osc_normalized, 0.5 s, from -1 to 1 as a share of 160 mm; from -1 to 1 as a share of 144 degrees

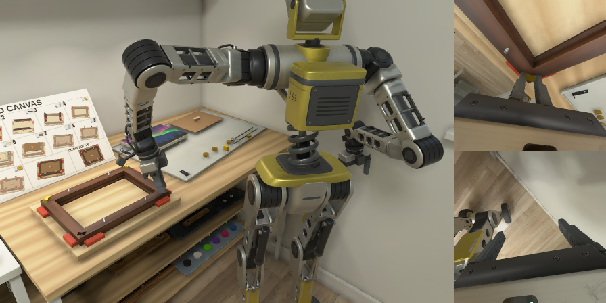R 113 -307 -16, -1 -20 -98, 11 -97 20, 110. L 45 448 59, -4 -26 -97, 99 -14 0, 19. Base. Camera -822 446 637, 86 -21 -46, -22 -98 4

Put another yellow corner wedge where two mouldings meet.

[0.000, 0.000, 0.000, 0.000, 0.000, 0.000, -1.00, 0.001, 0.001, 0.003, 0.000, 0.000, 0.000, 0.38, 0.000, 0.000, 0.000]
